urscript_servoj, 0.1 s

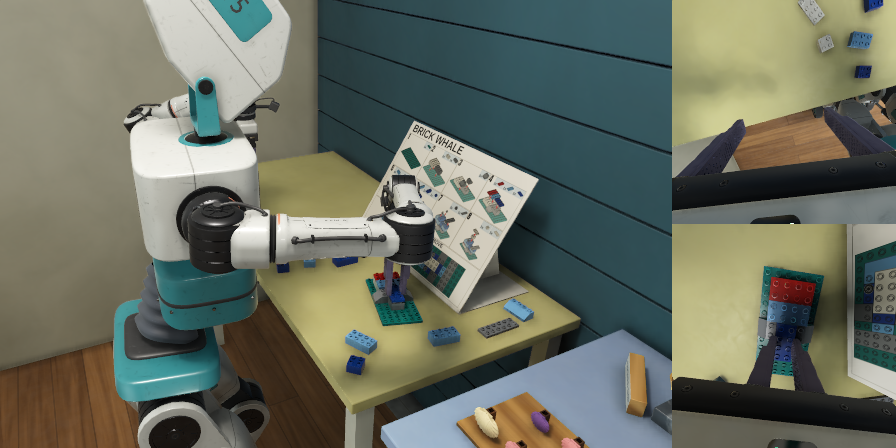R joints 87 13 -97 82 -92 82 -10, 478 -23 828, 0 -1 -100, 98 -18 0, 24. L joints 114 112 -88 134 -79 113 -155, 220 440 973, 0 0 -100, 0 -100 0, 128. Torso joints 324. Base. Camera -36 -1030 1569, 30 84 -45, 94 -33 1
servoj([1.5150, 0.2296, -1.6915, 1.4369, -1.6068, 1.4391, -0.1802]) # right
rq_move(207) # right
servoj([1.9872, 1.9480, -1.5407, 2.3407, -1.3791, 1.9744, -2.7101]) # left
rq_move(0) # left
set_torso([0.324])
set_base([0.000, 0.000, 0.0000])

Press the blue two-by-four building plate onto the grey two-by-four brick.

servoj([1.5139, 0.2302, -1.6921, 1.4371, -1.6069, 1.4381, -0.1806]) # right
rq_move(255) # right
set_base([0.000, 0.000, 0.0002])
